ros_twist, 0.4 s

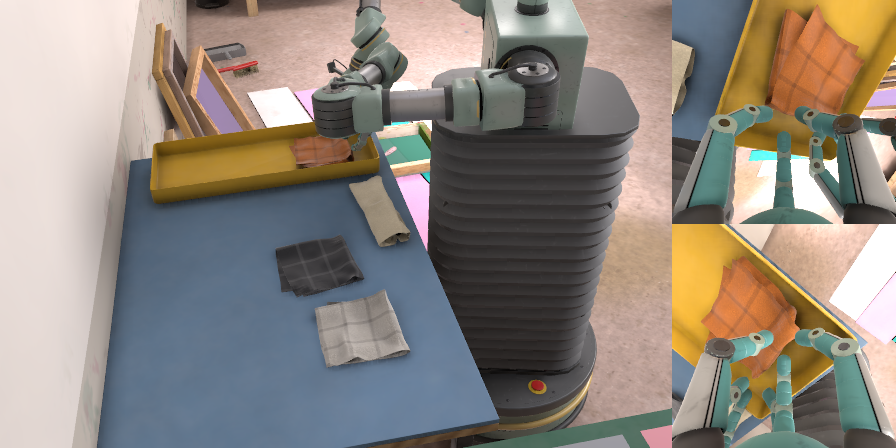R 442 -149 63, 30 8 -95, -88 -36 -31, 30, tips 0 -23 147, 20 12 147, -20 11 147. L 409 -63 66, 35 -14 -92, 88 -27 38, 30, tips 0 23 147, 20 -12 147, -20 -12 146. Base. Camera 268 1397 961, 11 -78 -62, -99 -9 -5

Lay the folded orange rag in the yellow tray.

right_twist: {linear: {x: 0.004, y: -0.001, z: 0.053}, angular: {x: 0.00, y: 0.00, z: 0.00}}
right_gripper: {position: 0.030}
right_thumb: {thumb_x: 0.000, thumb_y: 0.000, thumb_z: 0.000}
right_index: {index_x: 0.000, index_y: 0.000, index_z: 0.000}
right_middle: {middle_x: 0.000, middle_y: 0.000, middle_z: 0.000}
left_twist: {linear: {x: 0.005, y: 0.005, z: 0.051}, angular: {x: 0.00, y: 0.00, z: 0.00}}
left_gripper: {position: 0.030}
left_thumb: {thumb_x: 0.000, thumb_y: 0.000, thumb_z: 0.000}
left_index: {index_x: 0.000, index_y: 0.000, index_z: 0.000}
left_middle: {middle_x: 0.000, middle_y: 0.000, middle_z: 0.000}
cmd_vel: {linear: {x: 0.000, y: 0.000}, angular: {z: 0.000}}
